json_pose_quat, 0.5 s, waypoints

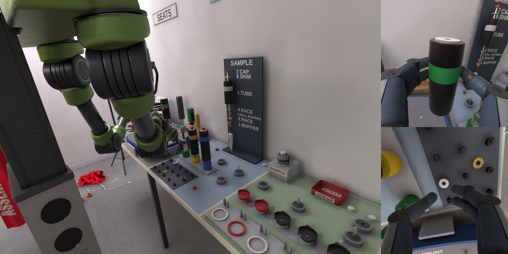R 496 236 81, 0 0 -100, -95 32 0, 24, tips 0 -21 146, 12 20 147, -12 20 147. L 605 401 319, 93 -38 0, -38 -93 0, 41, tips 0 29 145, 12 -29 146, -12 -29 146. Base. Camera -128 -654 624, 62 71 -34, 72 -69 -12
{"right": {"position": [0.496, 0.236, 0.081], "rotation": [0.001, -0.584, 0.812, -0.001], "gripper": 0.024, "thumb": [0.000, -0.021, 0.146], "index": [0.012, 0.020, 0.147], "middle": [-0.012, 0.020, 0.147]}, "left": {"position": [0.605, 0.401, 0.319], "rotation": [0.137, 0.694, -0.136, 0.693], "gripper": 0.041, "thumb": [0.000, 0.029, 0.145], "index": [0.012, -0.029, 0.146], "middle": [-0.012, -0.029, 0.146]}, "base": [0.000, 0.000, 0.000]}

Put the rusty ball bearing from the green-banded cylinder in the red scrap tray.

{"right": {"position": [0.545, 0.248, 0.212], "rotation": [0.001, -0.578, 0.816, -0.002], "thumb": [0.000, -0.022, 0.145]}, "left": {"position": [0.605, 0.401, 0.320], "gripper": 0.027, "thumb": [0.000, -0.007, 0.129], "index": [0.012, 0.005, 0.132], "middle": [-0.012, 0.005, 0.131]}}
